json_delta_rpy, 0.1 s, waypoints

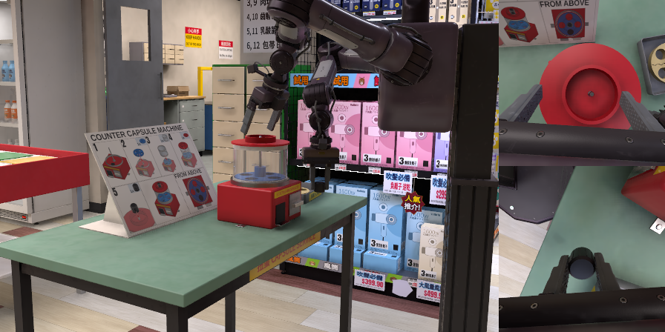R 317 -137 78, 0 0 -100, 95 30 0, 33. L 471 40 273, 38 -19 -90, -43 -90 0, 106. Base. Camera 66 1577 420, 27 -95 -16, -96 -27 1

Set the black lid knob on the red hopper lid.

{"right": {"position": {"x": 16.5, "y": 15.1, "z": 90.0}, "rotation": {"roll": 0.0, "pitch": 0.0, "yaw": 3.8}, "grip": 0.23}, "left": {"position": {"x": 19.5, "y": 78.2, "z": 10.0}, "rotation": {"roll": 0.0, "pitch": 0.0, "yaw": 10.7}}, "base": {"forward": 0.1, "left": -0.4, "turn_left": 0.0}}
